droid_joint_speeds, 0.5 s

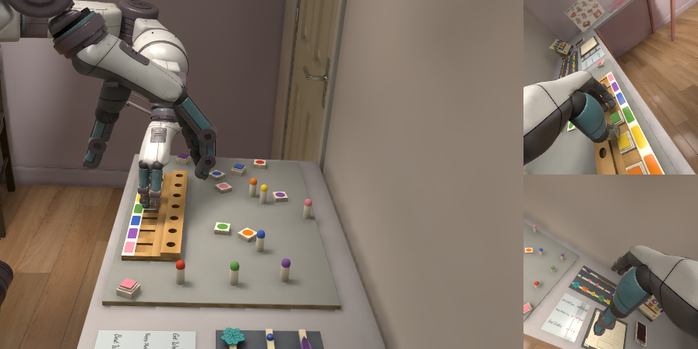R joints 42 94 14 108 90 -77 19, 617 -560 388, 0 0 -100, 100 0 0, 119, tips 21 -14 152, 30 130 154, 6 130 155. L joints 115 37 -95 116 90 -48 -15, 576 -64 64, 0 1 -100, 1 100 1, 42, tips 21 -27 153, 34 -89 155, 9 -89 155. Torso joints 386. Base. Camera 691 -1271 722, 10 89 -44, 99 -7 8

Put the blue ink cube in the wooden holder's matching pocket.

[0.00, 0.00, 0.00, 0.00, 0.00, 0.00, 0.00, 0.00, 0.000, 0.000, 0.000, 0.000, 0.000, 0.000, 0.000, 0.000, 0.000, 0.03, 0.24, 0.01, -0.02, -0.24, 0.04, 0.48, 0.66, 0.000, 0.000, 0.000, 0.000, 0.000, 0.000, 0.000, 0.003, 0.000, -0.001, 0.000, 0.000, 0.000]
